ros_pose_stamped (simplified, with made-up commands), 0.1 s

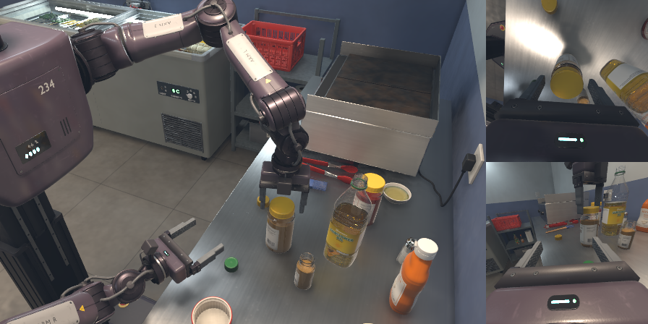R 405 116 1004, 40 92 0, 92 -40 0, 100. L 556 251 1048, 0 0 -100, 96 27 0, 86. Camera 725 -379 1693, -32 72 -62, 91 41 1
right_pose: {position: {x: 0.4053, y: 0.1165, z: 1.0040}, orientation: {x: -0.592, y: -0.389, z: -0.589, w: 0.388}}
right_gripper: {position: 0.0999}
left_pose: {position: {x: 0.5557, y: 0.2514, z: 1.0476}, orientation: {x: -0.603, y: -0.798, z: -0.001, w: 0.000}}
left_gripper: {position: 0.0862}

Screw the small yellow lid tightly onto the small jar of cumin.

right_pose: {position: {x: 0.4130, y: 0.1364, z: 1.0007}, orientation: {x: -0.590, y: -0.392, z: -0.586, w: 0.393}}
right_gripper: {position: 0.0829}
left_pose: {position: {x: 0.5594, y: 0.2487, z: 1.0728}, orientation: {x: -0.615, y: -0.788, z: -0.012, w: -0.030}}
